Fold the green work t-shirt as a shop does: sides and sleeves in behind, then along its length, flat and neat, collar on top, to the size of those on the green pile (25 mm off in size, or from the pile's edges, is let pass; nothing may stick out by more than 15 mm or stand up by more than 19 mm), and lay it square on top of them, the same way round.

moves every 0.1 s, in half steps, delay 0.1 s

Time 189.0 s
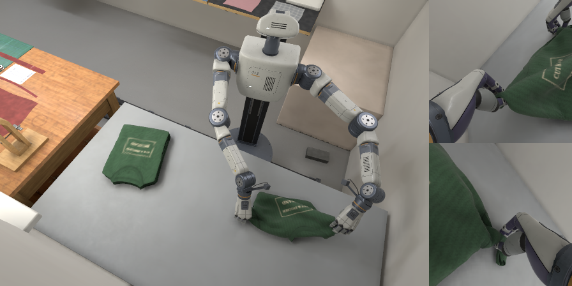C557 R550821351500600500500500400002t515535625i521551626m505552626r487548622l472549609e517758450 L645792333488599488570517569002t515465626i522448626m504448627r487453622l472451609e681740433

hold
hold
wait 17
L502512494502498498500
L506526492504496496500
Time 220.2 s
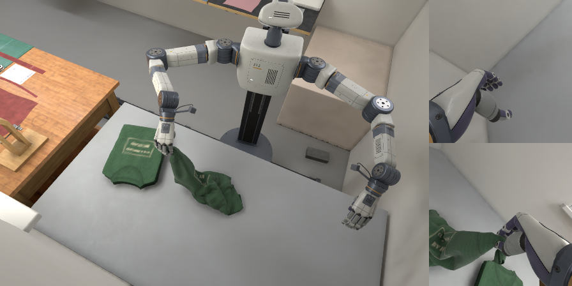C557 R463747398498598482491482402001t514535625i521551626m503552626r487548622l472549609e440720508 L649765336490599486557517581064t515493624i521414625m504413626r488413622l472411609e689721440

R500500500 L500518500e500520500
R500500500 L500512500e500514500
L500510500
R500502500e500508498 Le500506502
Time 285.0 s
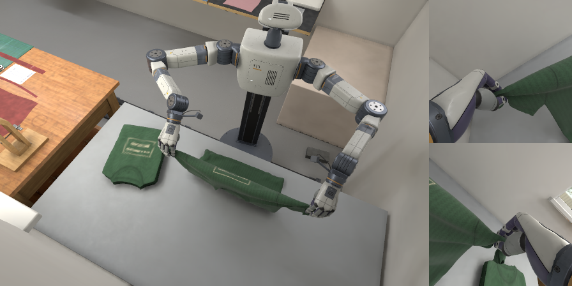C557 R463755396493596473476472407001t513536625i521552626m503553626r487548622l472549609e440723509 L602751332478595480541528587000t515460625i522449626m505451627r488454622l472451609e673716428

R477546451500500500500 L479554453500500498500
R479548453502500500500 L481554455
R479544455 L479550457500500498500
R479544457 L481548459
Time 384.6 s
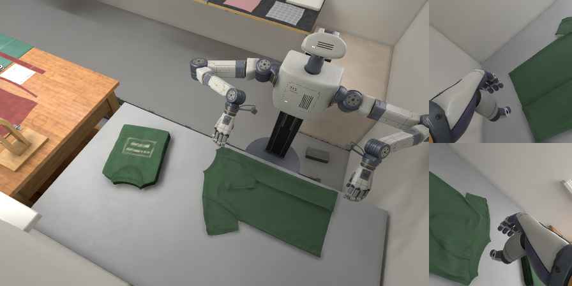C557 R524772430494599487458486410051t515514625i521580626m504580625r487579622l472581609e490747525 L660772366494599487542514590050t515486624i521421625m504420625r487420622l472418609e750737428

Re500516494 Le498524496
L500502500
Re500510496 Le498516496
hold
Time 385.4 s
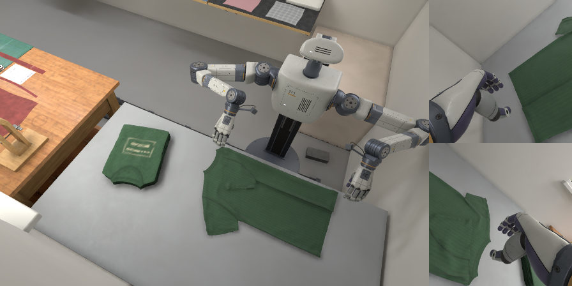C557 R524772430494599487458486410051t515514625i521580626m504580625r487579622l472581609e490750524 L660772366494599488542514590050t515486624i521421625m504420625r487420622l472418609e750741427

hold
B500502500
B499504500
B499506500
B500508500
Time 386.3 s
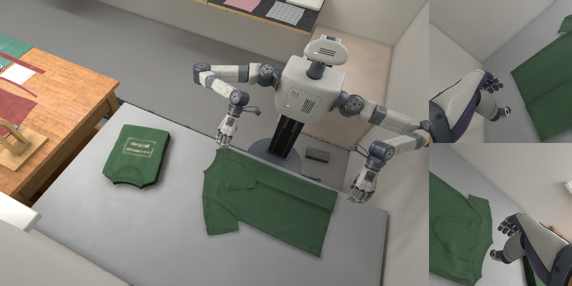C557 R529772428494599487458486410051t515514625i521580626m504580625r487579622l472581609e495750522 L665772364494599488542514590050t515486624i521421625m504420625r487420622l472418609e755741425

B500506500
hold
hold
hold
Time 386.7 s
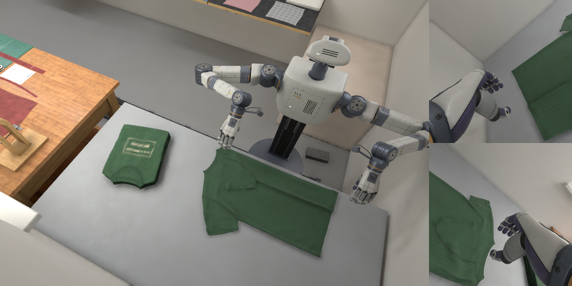C557 R531772427494599487458486410051t515514625i521580626m504580625r487579622l472581609e496750521 L667772363493599488542514590050t515486624i521421625m504420625r487420622l472418609e756741424

hold
hold
hold
hold
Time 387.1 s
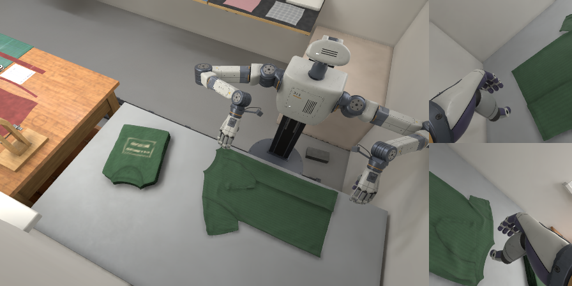C557 R531772427494599487458486410051t515514625i521580626m504580625r487579622l472581609e496750521 L667772363494599488542514590050t515486624i521421625m504420625r487420622l472418609e756741424

hold
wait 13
R497500480 L490502488
R493500460502500500500 L479502477502500500500
R488502442 L469506463504500498500
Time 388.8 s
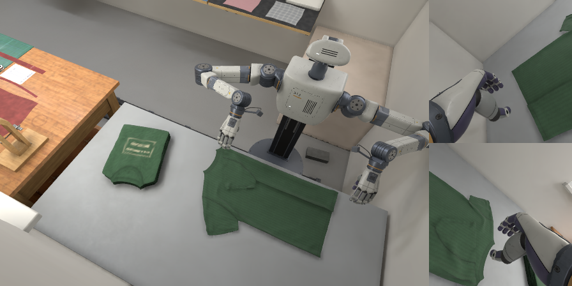C557 R530772425494599487458486410051t515514625i521580626m504580625r487579622l472581609e496751517 L665772362493599487542514590050t515486624i521421625m504420625r487420622l472418609e754744420

R486504434504500498500 L467506457
R486506428 L463506455502500498500
R486506424502500498500 L463506453502500498500
R486506418502500500500 L459512449504500498500
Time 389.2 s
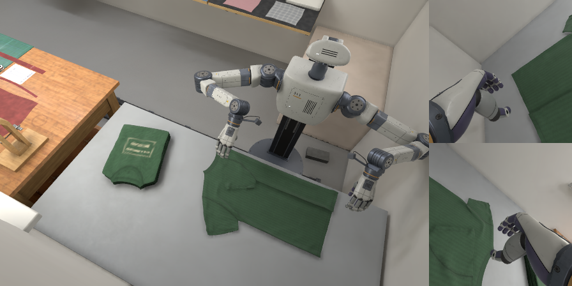C557 R527773412496599490458489410051t515514625i521580626m504580625r487579622l472581609e497753504 L658773354495599490542511590050t515486624i521421625m504420625r487420622l472418609e745753408

R483508412504500500500 L456514443
R483512408e518500427 L456516441502500498500
R483512406502500498500 L456516441502500498500
R481514408502500498500 L456518441504500498500
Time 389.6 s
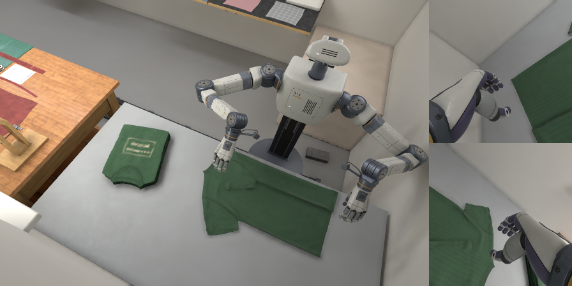C557 R524775393496600493458492410051t515514625i521580626m504580625r487579622l472581609e501754489 L650776342496600493543508590050t515486624i521421625m504420625r487420622l472418609e732759398

R481516406502500498500 L458522439
R481520406502500500500 L458524439502500498500
R483522406504500500500 L460526439502498498500e443508470
R483526410 L462528441504498498500
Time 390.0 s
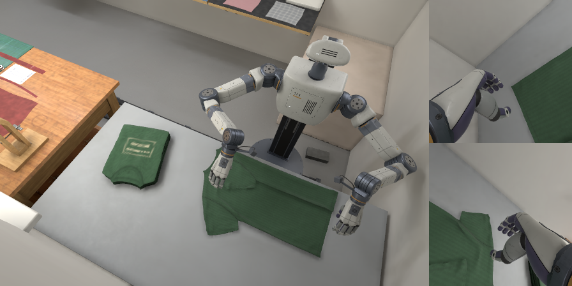C557 R520778374498600496458495409051t515514625i521580626m504580625r487579622l472581609e508755473 L641781330498600496543505590050t515486624i521421625m504420625r487420622l472418609e719763391

R484528416502502500500 L466528443
R484530420502502498500 L467532449502500498500
R484530426 L471534453502500498500
R486534434500500500500 L477534459
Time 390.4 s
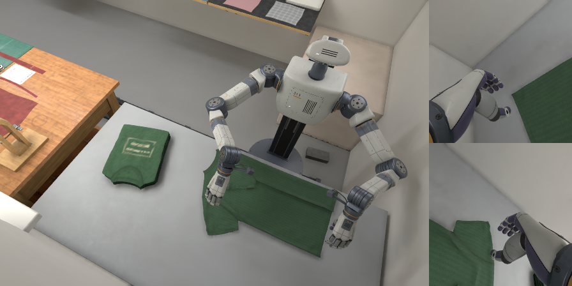C557 R517784358500600499458499409051t515514625i521580626m504580625r487579622l472581609e518754460 L634787319499600499542502591050t515486624i521421625m504420625r487420622l472418609e708764387

R488536442502500500500 L481534465502500500500
R491536454 L487534472
R493534466 L491532480
R493524482 L496522490500500500500
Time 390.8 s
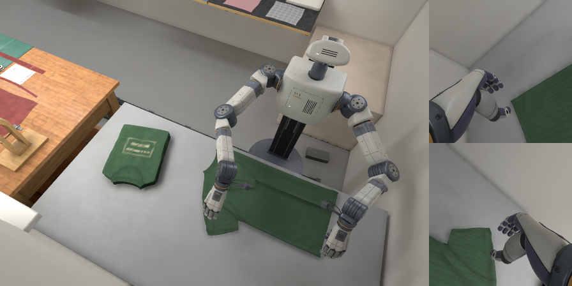C557 R515792347500600501458501409051t515514625i521580626m504580625r487579622l472581609e527755450 L630794312500600500542500591050t515486624i521421625m504420625r487420622l472418609e702766385

R498508494
L500500500
R500498500500500500500
hold
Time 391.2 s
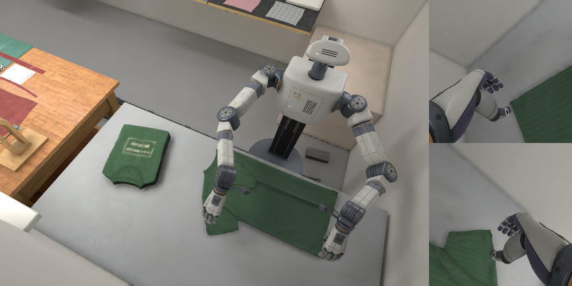C557 R514793345500600500458500409051t515514625i521580626m504580625r487579622l472581609e528755450 L630796311500600500543500591050t515486624i521421625m504420625r487420622l472418609e702767385

hold
hold
R498500502 L496498500
R492500504500502500500 L490498500 B500500503
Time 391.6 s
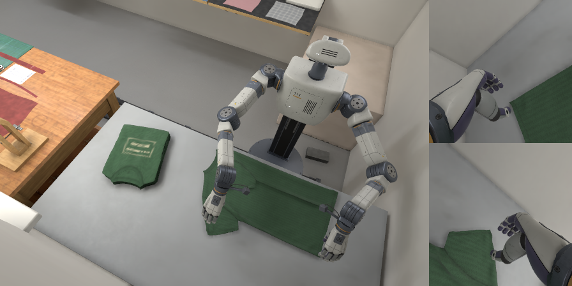C557 R514793345500600500458500409051t515514625i521580626m504580625r487579622l472581609e528755450 L630796311500600500542500591050t515486624i521421625m504420625r487420622l472418609e702767385

R484500510e486494510 L482500501500502500500 B500500506
R478500515500504500500 L476502501500504500500 B500500509
R473500521500506500500 L466500501500506500500 B500500512
R469502527500506500500 L458498503500506500500 B500500515
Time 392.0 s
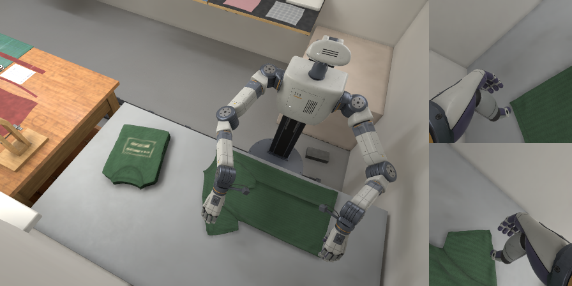C557 R514793345500600500457500410051t515514625i521580626m504580625r487579622l472581609e526754450 L629796311500600500542500591050t515486624i521421625m504420625r487420622l472418609e701767386

R461500531500506500500 L452498501500508500500 B500500517
R457500535500508500500 L448500503500508500500 B500500519
R453500537500508500500 L440500504500508500500 B500500521
R449500541500508500500 L438500504500508500500 B500500522
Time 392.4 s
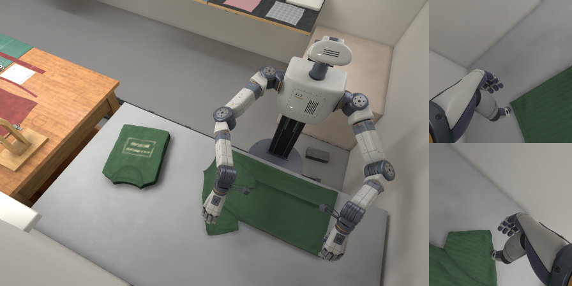C557 R514794345500600500457500410051t515514625i521580626m504580625r487579622l472581609e523756450 L630796311500600500542500591050t515486624i521421625m504420625r487420622l472418609e699766387

R447500542500510500500 L436500504500510500500 B500500523
R445500544500510500500 L436500506500510500500 B500500523
R447500544500510500500 L434502506500510500500e454490491 B500500524
R447500542500510500500 L436500504498510500500 B500500524
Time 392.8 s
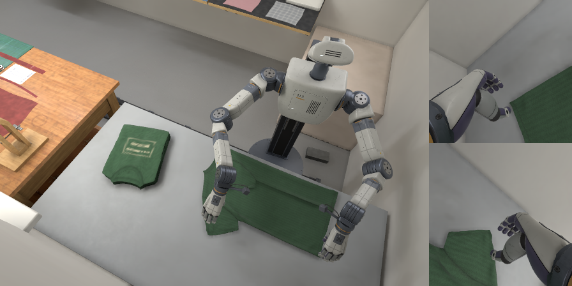C557 R514793345500600500457500410051t515514625i521580626m504580625r487579622l472581609e519757450 L629796311500600501542499591050t515486624i521421625m504420625r487420622l472418609e698765390

R449500539500510500500 L438498504498510500500 B500500523
R453500537502508500500e469494537 L442500504500508500500 B500500521
R455500535502508500500 L446500504500508500500 B500500519
R461500531500506500500 L452500503500506500500 B500500517
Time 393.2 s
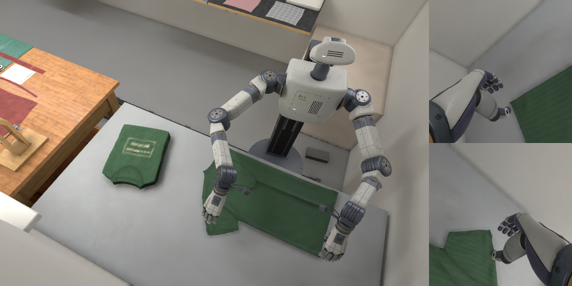C557 R514793345499600500457500410051t515514625i521580626m504580625r487579622l472581609e516757449 L630796311500600500542500591050t515486624i521421625m504420625r487420622l472418609e696764392

R467500527500506500500 L458500503500506500500 B500500515
R471500523500506500500 L464500501500506500500 B500500513
R478500517 L472500501 B500500510
R484500512 L482500501500502500500 B500500507
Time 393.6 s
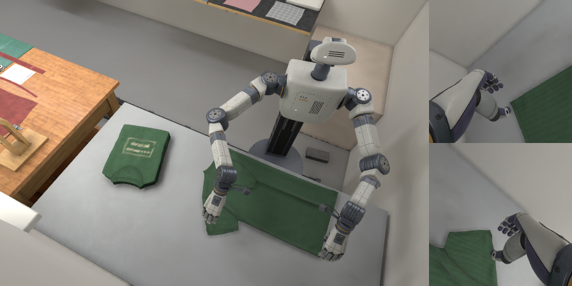C557 R514793345499600500457500410051t515514625i521580626m504580625r487579622l472581609e514757449 L630796311500600500542500591050t515486624i521421625m504420625r487420622l472418609e694763394

R492500506 L490500500
hold
hold
hold
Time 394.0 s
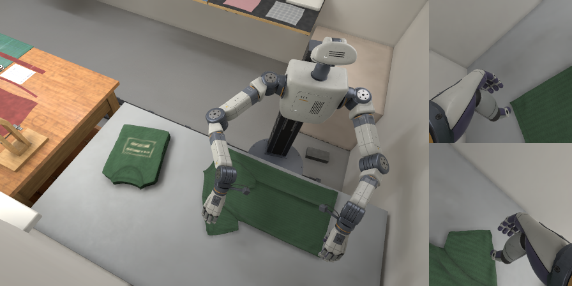C557 R514794345499600500458500409051t515514625i521580626m504580625r487579622l472581609e514757449 L630796311500600500542500591050t515486624i521421625m504420625r487420622l472418609e694763394

hold
R496506488t500505500i500498500m500499500r500495500l500495500 L500510500t500495500i500502500m500501500r500505500l500505500
R491514476t501518497i500491499m500495499 L500520498t501482497i500509499m500505499
R491522466t500506499i500497499m500498499 L502532498t500495500i500502500m500501500
R489528462t501519496i500489498m500493499l500499500 L502536498t501482496i500510498m500506499l500501500
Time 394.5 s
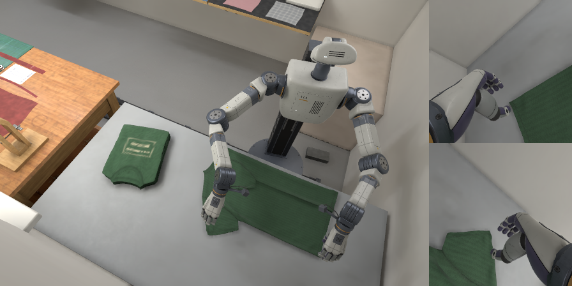C557 R513795342500600500458500409037t516524624i521575625m504577625r487575622l472577609e517758446 L630798311500600500542500591037t515476623i521426625m504423625r487425622l472423609e694765394

R489536462t499494501i500501500m500498500 L502540498t499506501i500499500m500502500
R489542464 L500540498
R489550470t499489502i500504501m500501501 L500544498i500496501m500500501
R491552476 L500542498
